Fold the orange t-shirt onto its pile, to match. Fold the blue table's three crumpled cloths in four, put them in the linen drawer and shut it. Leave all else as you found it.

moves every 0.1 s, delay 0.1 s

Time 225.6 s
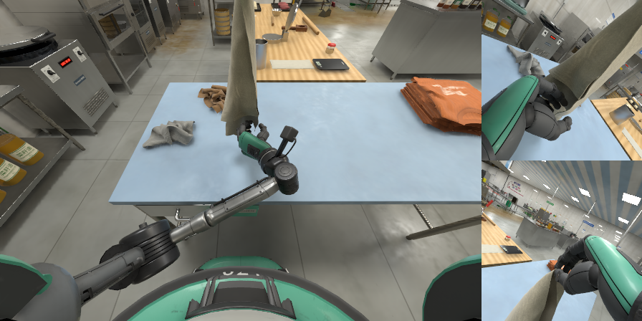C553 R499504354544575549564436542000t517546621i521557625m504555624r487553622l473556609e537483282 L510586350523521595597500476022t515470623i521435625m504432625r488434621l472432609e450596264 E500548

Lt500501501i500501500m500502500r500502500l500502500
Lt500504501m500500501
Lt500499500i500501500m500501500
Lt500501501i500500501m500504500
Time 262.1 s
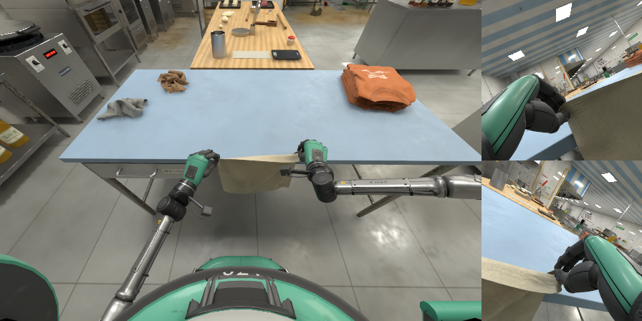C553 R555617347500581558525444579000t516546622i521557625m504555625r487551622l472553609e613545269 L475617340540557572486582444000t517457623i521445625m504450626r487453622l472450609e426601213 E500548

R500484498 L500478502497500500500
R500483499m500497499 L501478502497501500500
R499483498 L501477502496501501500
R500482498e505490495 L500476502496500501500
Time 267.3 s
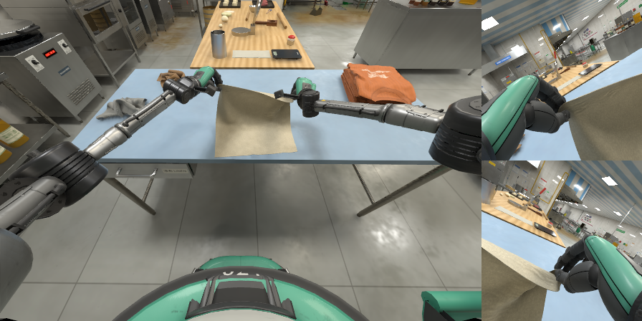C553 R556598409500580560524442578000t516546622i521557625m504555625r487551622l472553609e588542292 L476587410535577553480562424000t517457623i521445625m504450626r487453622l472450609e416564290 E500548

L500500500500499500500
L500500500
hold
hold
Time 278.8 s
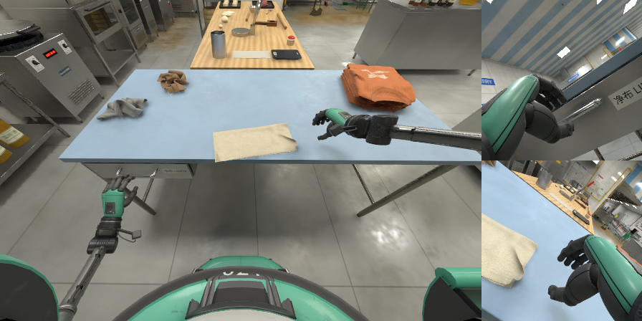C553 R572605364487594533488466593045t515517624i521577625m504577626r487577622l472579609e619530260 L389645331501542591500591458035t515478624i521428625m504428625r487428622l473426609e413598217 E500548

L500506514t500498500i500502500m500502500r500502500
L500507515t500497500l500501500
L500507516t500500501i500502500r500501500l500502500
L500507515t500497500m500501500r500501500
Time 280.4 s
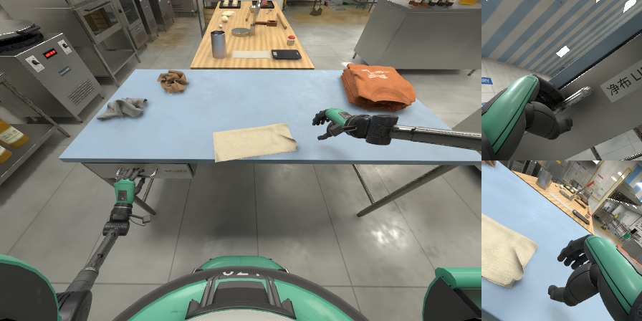C553 R572605364487594533488466593045t515517624i521577625m504577626r487577622l472579609e619530260 L389651344501542591500591458018t515469625i521437625m504437625r487436622l473434609e414599235 E500548

Lt500496500i500505500m500505500r500505500l500505500
Lt500495500i500505500m500505500r500505500l500506500
Lt500495500i500505500m500505500r500505500l500506500
Lt500495500i500505500m500505500r500505500l500500499
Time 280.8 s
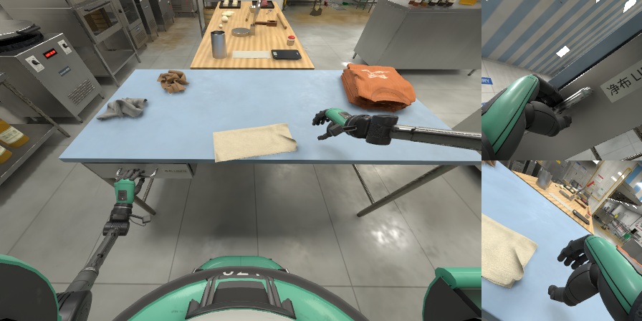C553 R572605364487594533488466593045t515517624i521577625m504577626r487577622l472579609e619530260 L389651344501542591500591458006t515464625i521443626m504444626r487443622l472440610e413599235 E500548

L500500499t500495500i500505500m500505500r500505500
Lt500495500i500505500m500505500r500505500
Lt500497499i500503499m500501499r500506500
Lt501489495i499508496m500502498
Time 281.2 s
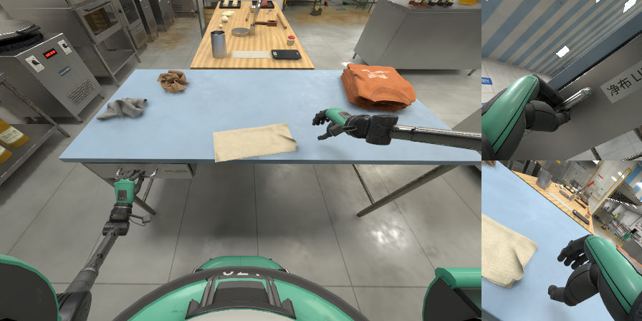C553 R572605364487594533488466593045t515517624i521577625m504577626r487577622l472579609e619530260 L389651344501542591500591458000t515459625i521445627m504449625r487449622l472438609e413599234 E500548

Lt502479490i499514494m500504497
Lt503474486i499516492m500506496r501506497
hold
L500500498i498516493m501505498l501501500
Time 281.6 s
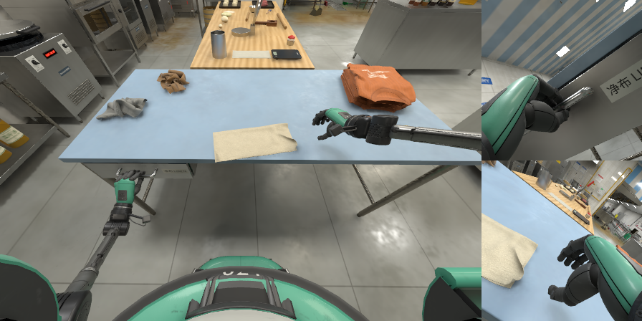C553 R572606364487594533488466593045t515517624i521577625m504577626r487577622l472579609e619530260 L389651344501542591500591458000t515454622i522447625m504451623r487451622l472438609e414599234 E500548

L500499496t503477488
L500499494
L500499491
L500499487
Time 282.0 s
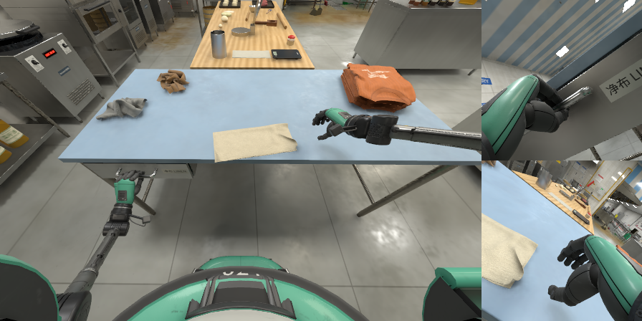C553 R572606363487594533488466593045t515517624i521577625m504577626r487577622l472579609e619530260 L389651343501542591499591458000t515454622i519446625m505451623r487451622l472438609e414599234 E500548

L500499484i501518492
L500499482
L499499481
L500499479i500517493l500502500
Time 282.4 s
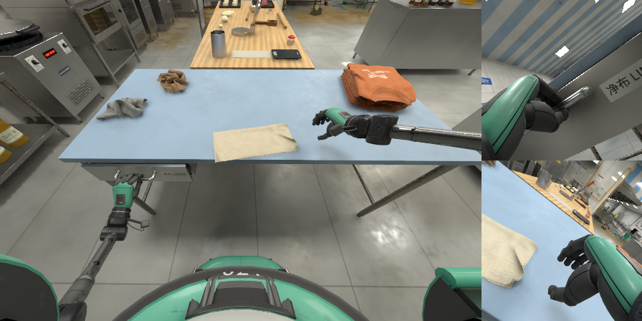C553 R572606363487594533488466593045t515517624i521577625m504577626r487577622l472579609e619530260 L389651339501542591499591458000t515454622i520446625m505451623r487451622l472438609e413599230 E500548

L500499477
L500499476
L500499475l501503499
L500499474i501518492
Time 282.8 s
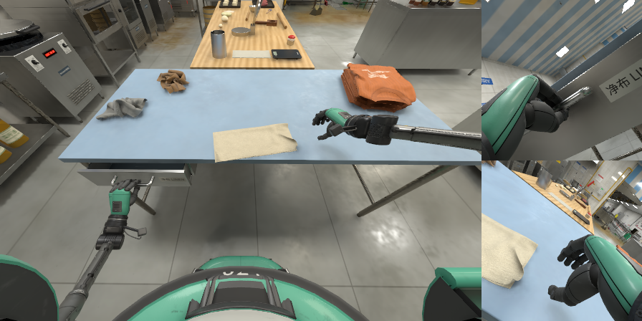C553 R572606363487594533488466593045t515517624i521577625m504577626r487577622l472579609e619530260 L389651332501542591499591458000t515454622i518446626m505451623r487451622l471438609e413599223 E500548

L500499473
L500499473l501502500
L501499472i498515493
L501499472t502477488
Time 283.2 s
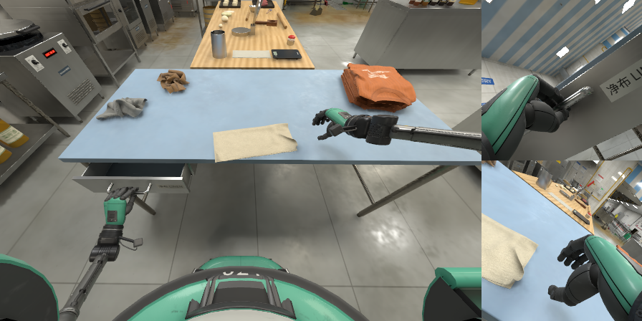C553 R572606363487594533488466593045t515517624i521577625m504577626r487577622l472579609e619530260 L389651322501542591499591458000t516455622i523447625m505452623r487451622l472439609e414597214 E500548

L501499471i497515494l500503499
L501499471
L501499471
L501499472i499517493l501503500
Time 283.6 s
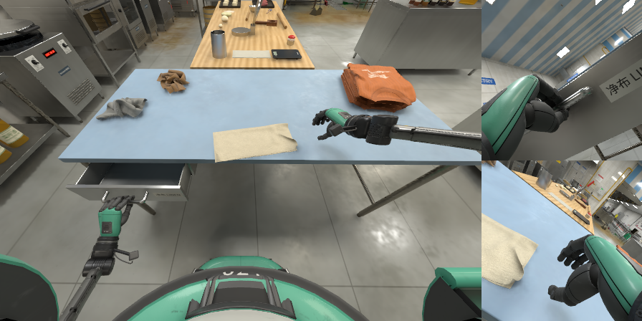C553 R572606363487594533488466593045t515517624i521577625m504577626r487577622l472579609e619530260 L389651312501542591499591458000t515454622i520446626m505452623r487451622l471439609e414596207 E500548

L501499472
L501499472
L500499473l502504499
L500499474
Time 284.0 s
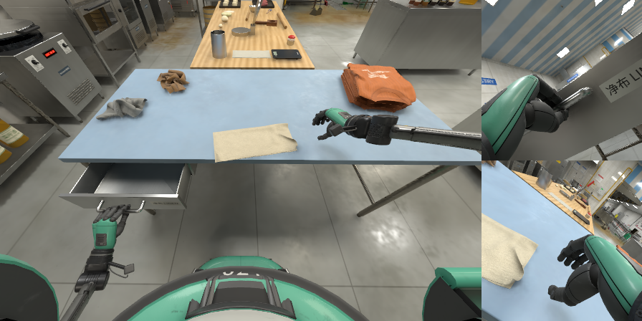C553 R572606363487594533488466593045t515517624i521577625m504577626r487577622l472579609e619530260 L389651303501542591499591458000t515455622i519446626m505452623r487451622l471439610e415593201 E500548

L500499474
L501499475
L501500476l501503499
L501500478
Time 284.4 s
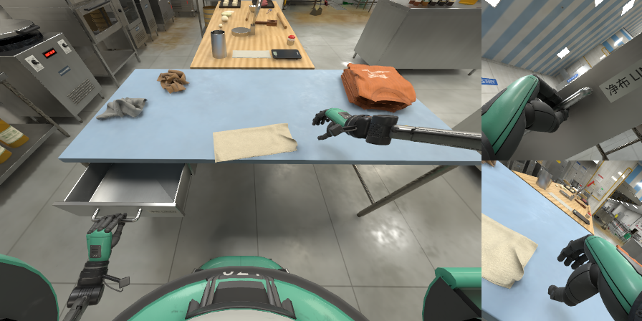C553 R572606363487594533488466593045t515517624i521577625m504577626r487577622l472579609e619530260 L389651296501542591499591458000t515455622i519446626m505452623r487451622l471439609e415592197 E500548

L501499479
L501499481
L501500483
L501500485
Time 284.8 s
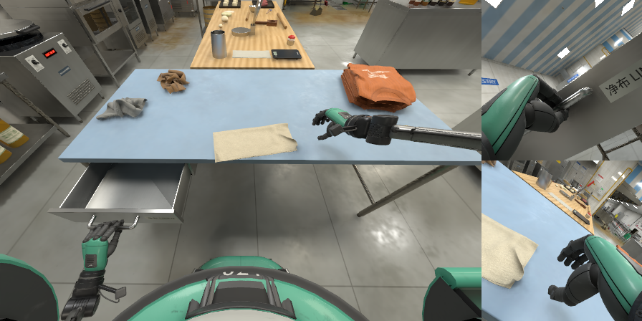C553 R572606363487594533488466593045t515517624i521577625m504577626r487577622l472579609e619530260 L389651290501542591499591458000t515455622i519446626m505452623r487451622l471439609e416590194 E500548

L501499486
L501499489t503477489
L501500491
hold
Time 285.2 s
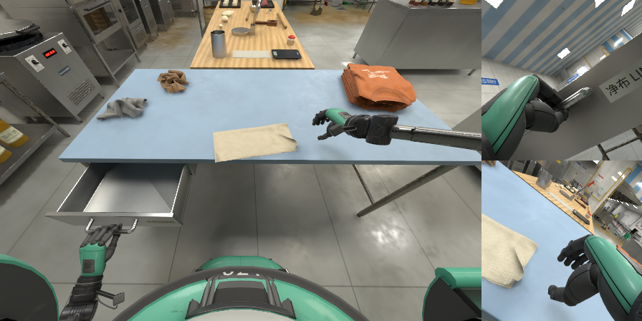C553 R572606363487594533488466593045t515517624i521577625m504577626r487577622l472579609e619530260 L389651288501542591499591458000t515455622i519446626m505452623r487451622l471439609e416589193 E500548

hold
hold
L501500492m500504498
L501500491
L501500489
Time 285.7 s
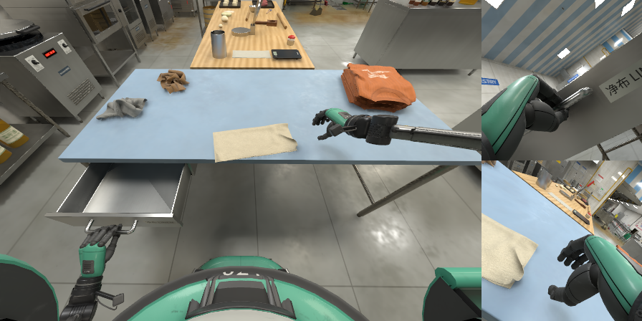C553 R572606363487594533488466593045t515517624i521577625m504577626r487577622l472579609e619530260 L389651287501542591499591458000t515454623i519446626m504452623r487451622l471439609e416589192 E500548

L501499487r501504498l501504499
L501500484
L501500483t502477488
L501500482
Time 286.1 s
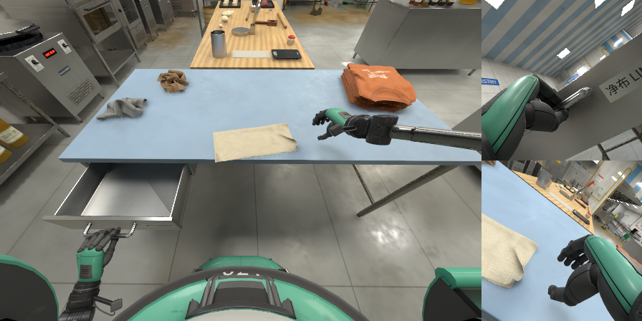C553 R572606363487594533488466593045t515517624i521577625m504577626r487577622l472579609e619530260 L389651283501542591499591458000t514454623i519446626m504452623r487451622l471439609e416588191 E500548

L501500481
L501500480
L501500480
L501500481
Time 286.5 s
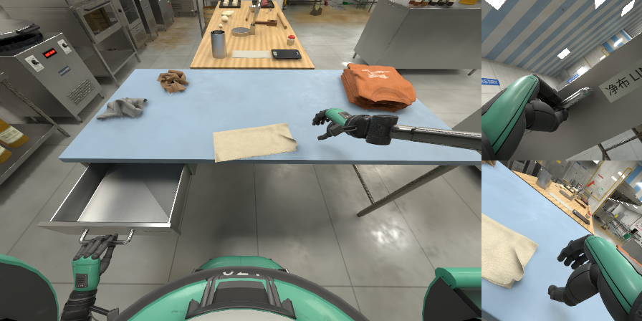C553 R572606363487594533488466593045t515517624i521577625m504577626r487577622l472579609e619530260 L389651278501542591499591458000t514454622i519446626m504452623r487451622l471439609e417587188 E500548

L501500482
L501500484
L501500485
L501500487
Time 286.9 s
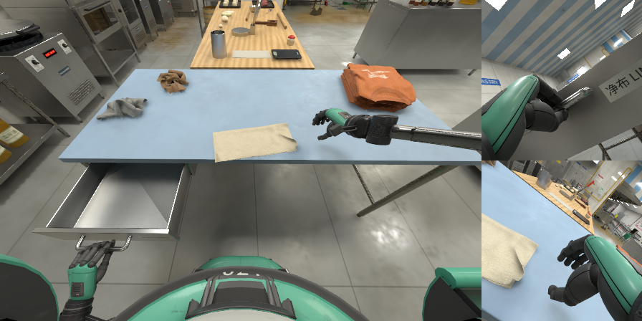C553 R572606363487594533488466593045t515517624i521577625m504577626r487577622l472579609e619530260 L388651273501542591499591458000t514454622i519446626m504452623r487451622l471439609e417586187 E500548

L501500490
L501500492l501504499
hold
Ll502505499
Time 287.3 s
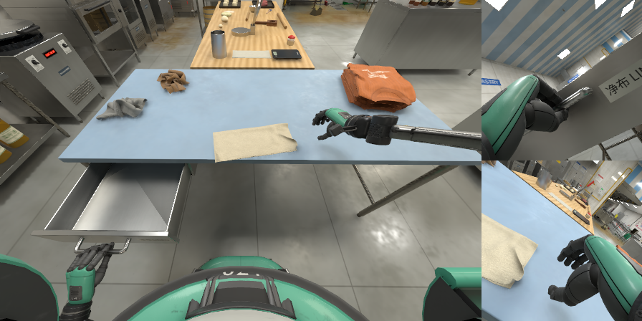C553 R572606364487594533488466593045t515517624i521577625m504577626r487577622l472579609e619530260 L388651272501542591499591458000t514454622i519446626m504452623r487451622l471440610e417585186 E500548

hold
Lt501483492i501514494m500503498r501503499l501504499
L501500496t500494498i501504499m500501500r500501500l500501500
L501500498t500501500i500499500m500499500r500499500l500499500
Lt500501500i499499500m500498500l500499500
Lt500502500i499499500m500498500r500498499l500498500
Lt499502500i499499500m500497500r500498500l500498500
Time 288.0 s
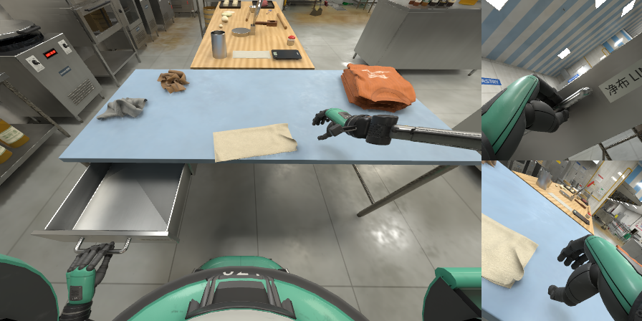C553 R572605364487594533488466593045t515517624i521577625m504577626r487577622l472579609e619530260 L389651272501542591499591458000t515456623i519443626m504450624r487448622l470437610e417585187 E500548

Lt499507500i500495499m500492500r501497499l500497499
Lt499514501i501489499m500487501r500488500l501493499
Lt500518502i502486499m500487501r501479499l500490500
Li502491499m500488501r501485499l501491500
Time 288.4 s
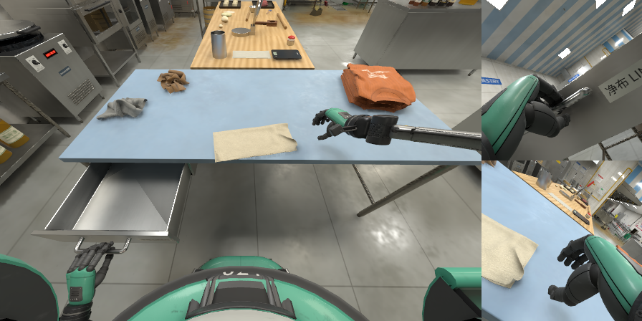C553 R572605364487594533488466593045t515517624i521577625m504577626r487577622l472579609e619530260 L389651272501542591500591458019t514469624i519433625m504438624r487435622l471430609e417585187 E500548

Li501497500m500492501r501493500l501497500
hold
Lr500501500
Li501501500
Lt500501500i501500500m500499500
L500499497
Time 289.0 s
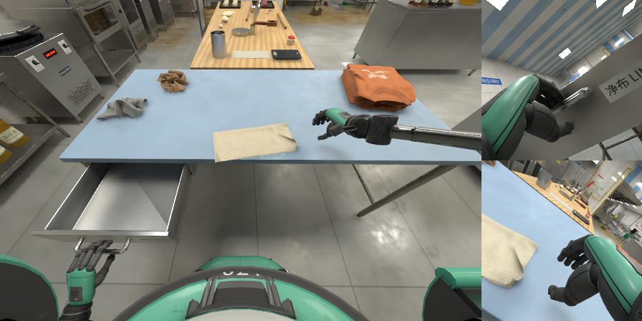C553 R572605364487594533488466593045t515517624i521577625m504577626r487577622l472579609e619530260 L389651272501542591500591458032t515476625i521430625m504430625r488429621l472426609e417585187 E500548

L500499493t500501500i500499500m500499500r500499500
L499499490
L499499489t500502500i500499500m500499500r500498500l501499500
L500498489i500499500m500499500
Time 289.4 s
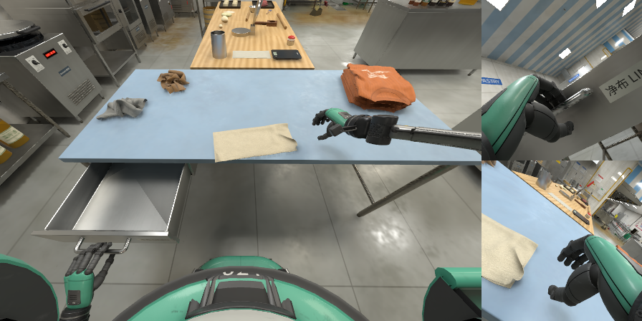C553 R572605364487594533488466593045t515517624i521577625m504577626r487577622l472579609e619530260 L388651269501542591500591458034t515477625i521429625m504429625r488428621l472426609e418584185 E500548

L500497490i500498500m500498500l500498500
L500496492r500499500
L500495492t500502500i500498500m500498500r500498500l500498500
L500495493
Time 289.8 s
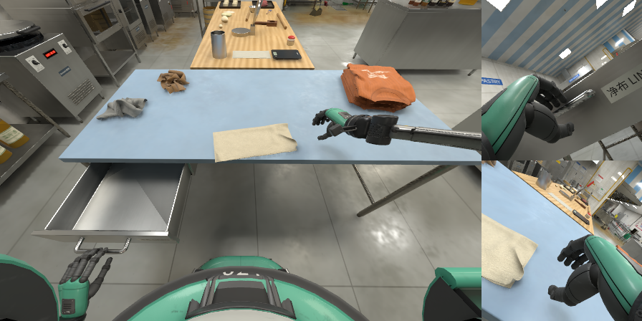C553 R572605364487594533488466593045t515517624i521577625m504577626r487577622l472579609e619530260 L388650265501542591500591458037t515479625i521427625m504427625r488427621l472424609e418582183 E500548

L501494495t501502500i500499500l500498500
L501492498499500500500i500499500m500499500r500499500
L501490501498500500500t500502500i500498500m500498500r500498500
L501485504497499500500l500499500
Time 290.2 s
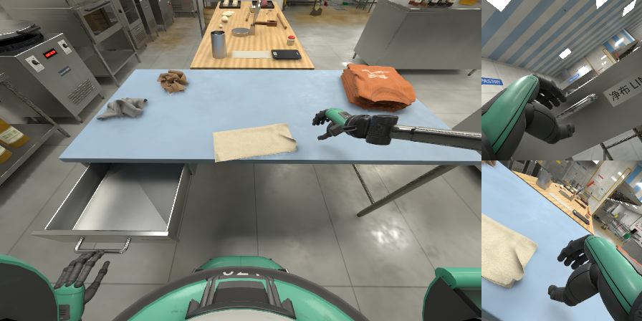C553 R572605364487594533488466593045t515517624i521577625m504577626r487577622l472579609e619530260 L388647263501543590500590457040t515481625i521426625m504426625r488425621l473423609e418580181 E500548

L502480506497499501500t500502500m500498500l500498500
L503476509497499501500i500499500r500499500
L503473512497499500500t500502500i500498500m500498500r500498500l500498500
L503470514497499500500
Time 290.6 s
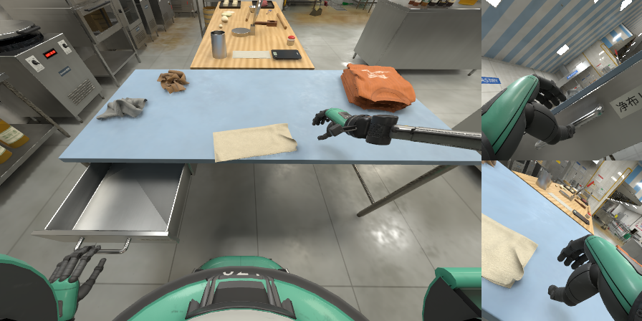C553 R572605364487594533488466593045t515517624i521577625m504577626r487577622l472579609e619530260 L389638267499547588499588453045t515483625i521424625m504423625r488423621l473421609e419572173 E500548

L504468515497499501500t500502500i500498500r500498500l500498500
L505469517497499501500t500502500m500499500
L505472519497499500500t500502500i500498500m500498500r500498500
L506475522496499500500t500502500l500499500
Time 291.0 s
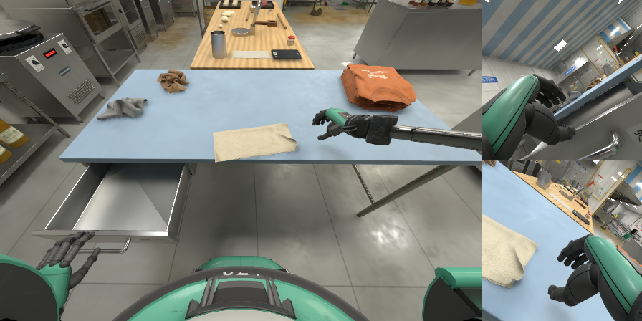C553 R572605364487594533488466593045t515517624i521577625m504577626r487577622l472579609e619530260 L391627272498551586499586449048t515484625i521422625m504422625r488421621l473419609e420566169 E500548

L509477525495499501500t500502500i500498500m500498500r500498500l500498500
L512478530495499501500t500502500
L516478534494499501500t500502500i500498500m500498500r500498500l500498500
L519478539494499500500t500502500
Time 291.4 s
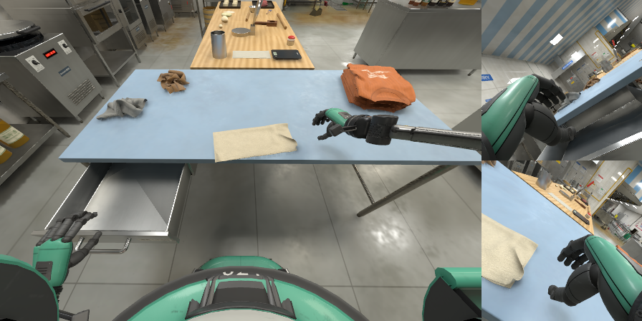C553 R572605364487594533488466593045t515517624i521577625m504577626r487577622l472579609e619530260 L395616285496558581499581442053t515487625i521420625m504419625r488419621l473417609e419562168 E500548

L522479542494499500500t500502500i500498500m500498500r500498500l500498500
L524482544494499501500r500498500
L525484544494500501500t500502500i500498500m500498500r500497500l500498500
L526486541494500501500
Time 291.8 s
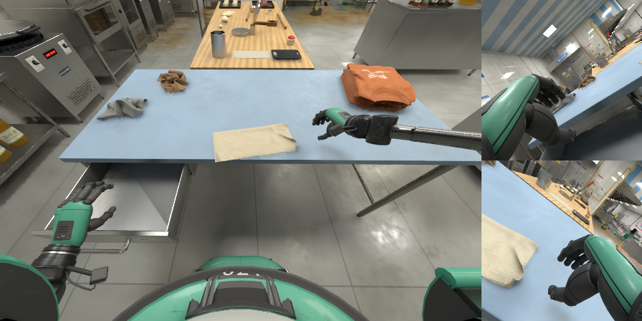C553 R572605364487594533488466593045t515517624i521577625m504577626r487577622l472579609e619530260 L405609303494566575500575434057t515489625i521417625m504417625r488417621l473414609e417571173 E500548

L526489539493500501500
L527493536491503501500
L528495533490507501500
L529496532489509502500
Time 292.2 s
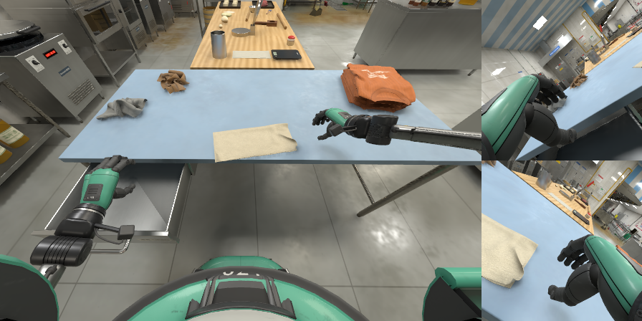C553 R572605364487594533488466593045t515517624i521577625m504577626r487577622l472579609e619530260 L415605317495573568498568427059t515490625i521416625m504416625r488415621l473413609e413579182 E500548

L531496531488509502500
L533496529488509502500e462504554
L534496528488509502500e467502558
L534497528488509501500
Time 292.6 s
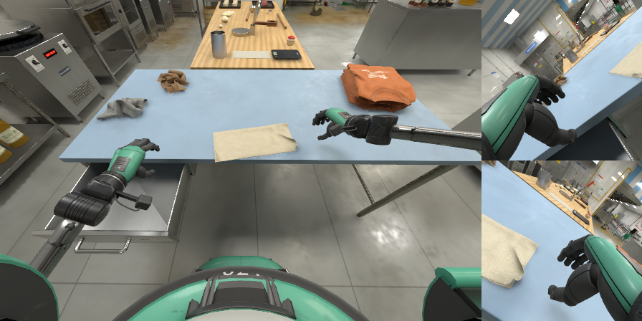C553 R572605364487594533488466593045t515517624i521577625m504577626r487577622l472579609e619530260 L429604330501583556486555418059t515490625i521416625m504416625r488415621l473413609e398584203 E500548

L534498527488509501500
L534498525489509502500
L534498524489509502500
L535498523490511501500
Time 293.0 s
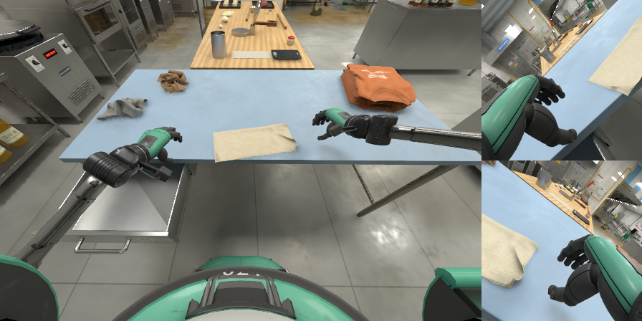C553 R572606364487594533488466593045t515517624i521577625m504577626r487577622l472579609e619530260 L445603342504592538472538412059t515490625i521416625m504416625r488415621l473413609e392585234 E500548

L535499523491512501500
L534500522493514502500
L535500520494515502500
L535500519495515502500
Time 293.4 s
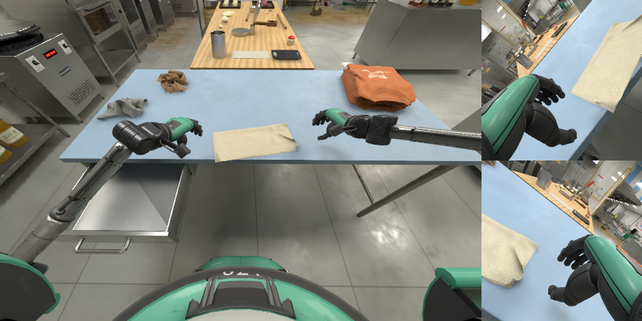C553 R572606364487594533488466593045t515517624i521577625m504577626r487577622l472579609e619530260 L459603350506597525455525414059t515490625i521416625m504416625r488415621l473413609e397585254 E500548

L535500519495515502500
L534500518495515502500
L533500517495515502500
L531500515495514502500
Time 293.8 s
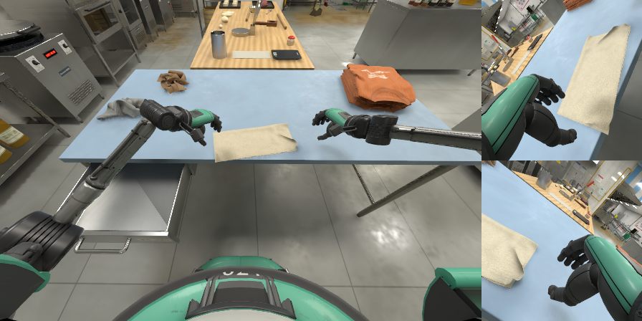C553 R572606364487594533488466593045t515517624i521577625m504577626r487577622l472579609e619530260 L474603358507599515436516425059t515490625i521416625m504416625r488415621l473413609e407583270 E500548

L530501514495513502500
L528501513495513502500
L527501512496513502500
L525501510498512501500
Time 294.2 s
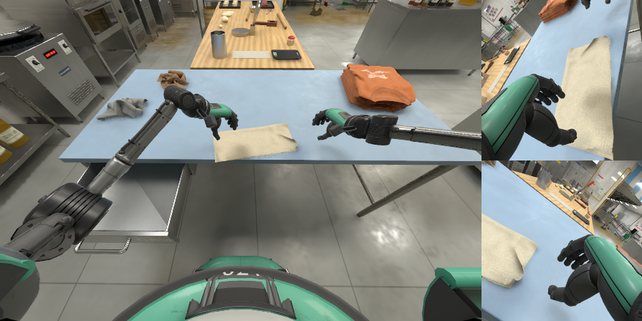C553 R572606364487594533488466593045t515517624i521577625m504577626r487577622l472579609e619530260 L485604363506600507423509436059t515490625i521416625m504416625r488415621l473413609e416580279 E500548

L523501509499512501500
L521502508499512501500
L521503508499511502500
L519504507500510502500
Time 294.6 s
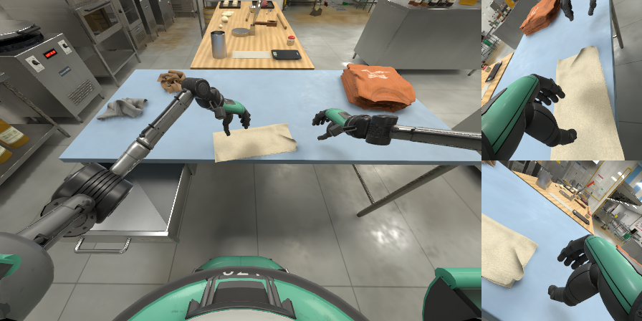C553 R572606364487594533488466593045t515517624i521577625m504577626r487577622l472579609e619530260 L495605366505600503413505451059t515490625i521416625m504416625r488415621l473413609e426575287 E500548

L518503507500510501500
L516503506500510501500
L516503505500510501500
L515504505500509501500
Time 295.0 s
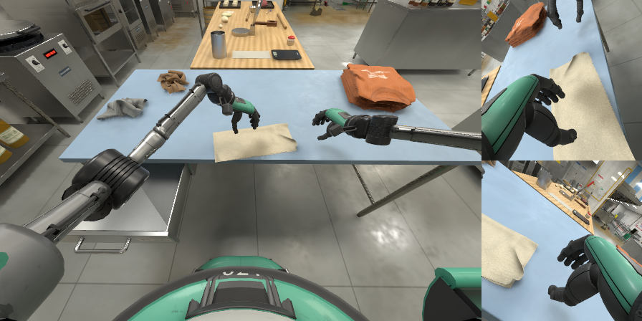C553 R572606364487594533488466593045t515517624i521577625m504577626r487577622l472579609e619530260 L504607369502600501406503467059t515490625i521416625m504416625r488415621l473413609e437569293 E500548

L514503504500508501500
L512503504500507501500
L511503503500507501500
L510503502500506501500
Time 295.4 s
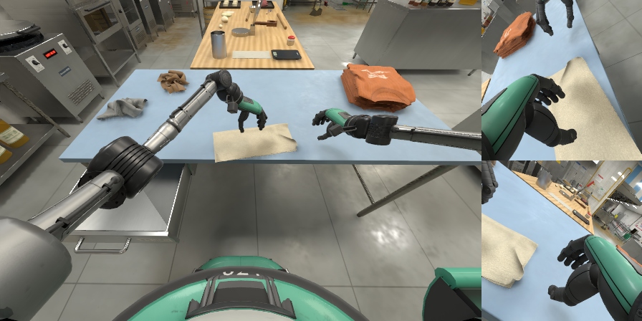C553 R572606364487594533488466593045t515517624i521577625m504577626r487577622l472579609e619530260 L509608371501600500403501477059t515490625i521416625m504416625r488415621l473413609e444565296 E500548

L508502502500505501500
L504501501500503501500
hold
hold
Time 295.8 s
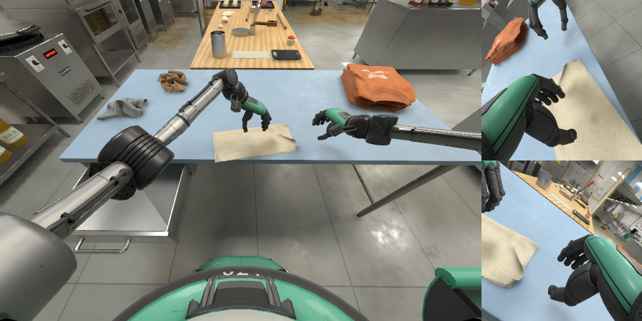C553 R572606364487594533488466593045t515517624i521577625m504577626r487577622l472579609e619530260 L512609372500600500401500485059t515490625i521416625m504416625r488415621l473413609e450561297 E500548

Re501505498 L500500500
R499506500e503521494 L500506500e502507500
R500517499499500500500e505537491 L500515500e504520500
R501525499e504545491 L500524500499500500500e504531500
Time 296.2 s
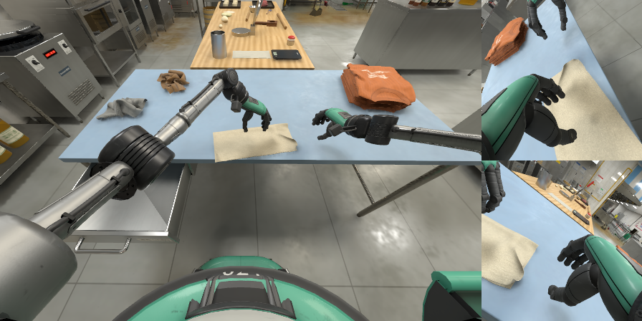C553 R572606364487594533488466593045t515517624i521577625m504577626r487577622l472579609e620533259 L513609372500600500401500485059t515490625i521416625m504416625r488415621l473413609e450561297 E500548

R501525500e504546492 L500526501e503535500
R500521501e503542492 L500521501e501535501
R499514500e503537492 L500513500e499534501
R499504500e502527493 L500503500501500500500e500524501
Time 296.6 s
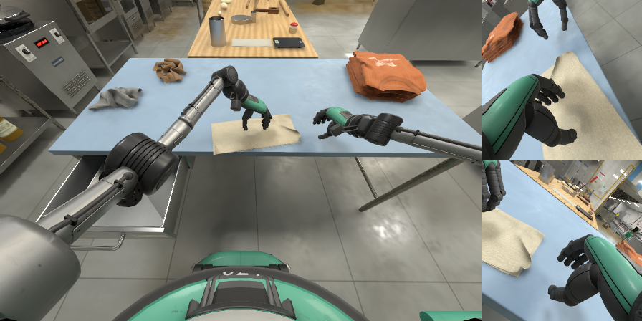C556 R572607359487594532488467594045t515517624i521577625m504577626r487577622l472579609e621544251 L512610367500600499401500485059t515490625i521416625m504416625r488415621l473413609e451568293 E500548

R500497500e501513495
hold
hold
hold
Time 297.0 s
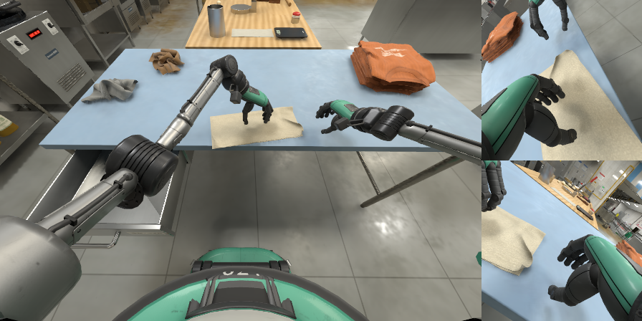C556 R572603358487594532488466593045t515517624i521577625m504577626r487577622l472579609e621544248 L513607366500600500401500485059t515490625i521416625m504416625r488415621l473413609e451567291 E500548

L500503500
L500504501
L500505501e498497502
L500506502e497496503
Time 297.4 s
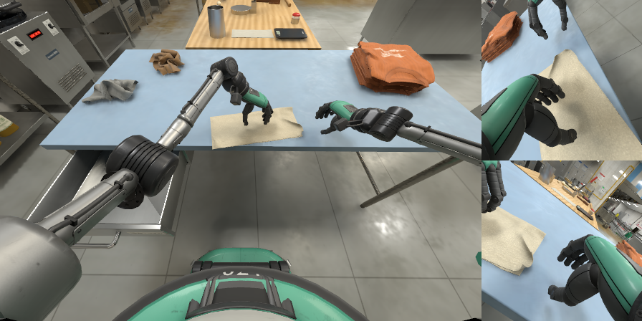C556 R572604358487594532488466593045t515517624i521577625m504577626r487577622l472579609e621545248 L513608366500600500401500485059t515490625i521416625m504416625r488415621l473413609e452567291 E500548

L500508503e498496503
L501509503e500497502
L501508503e501496502
L501507502e501496501
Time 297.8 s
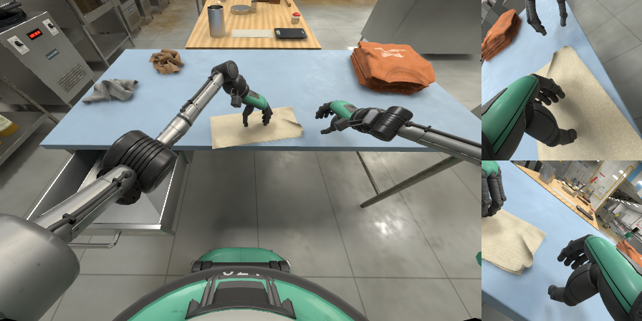C556 R572603358487594532488466593045t515517624i521577625m504577626r487577622l472579609e621544248 L513611368500600500401500485059t515490625i521416625m504416625r488415621l473413609e451565293 E500548

L500505502500499499500e500496501
L500504501e500497501
Lm500499500e500499501
hold
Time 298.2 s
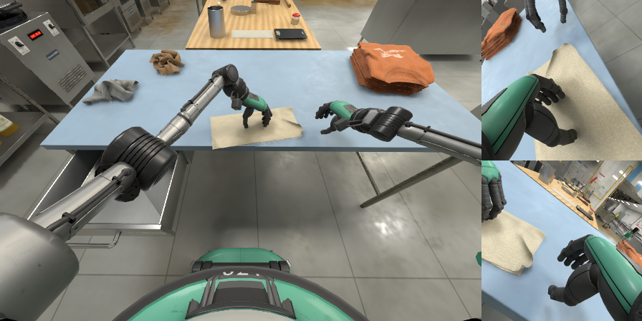C556 R572603358487594532488466593045t515517624i521577625m504577626r487577622l472579609e621545249 L513613369500600500401500484060t515491625i521416625m504416625r488415621l473413609e451563294 E500548

hold
hold
Lt500498500i500501500m500501500r500502500l500502500
Lt500496500i500502500r500507500l500507500
L500504500t500489499i499506500m500503500
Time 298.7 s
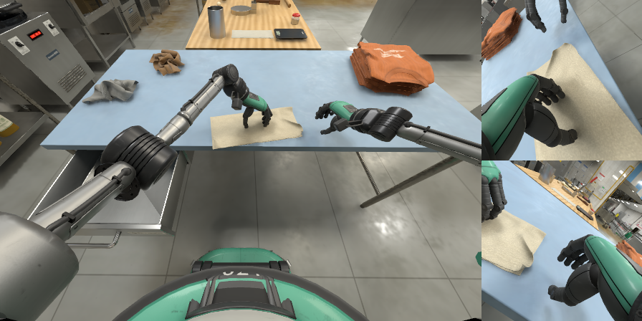C556 R572604358487594532488466593045t515517624i521577625m504577626r487577622l472579609e621545249 L513613369500600500401500484059t515491625i521417625m504417625r488416621l473415609e451563294 E500548

Lt501482498i499509499m500505499
Li500508499m500505499r500503500l500502500
Lt501492499i500507499m500505500r500506500l500505500
Lt500499500i500503500r500504500l500504500
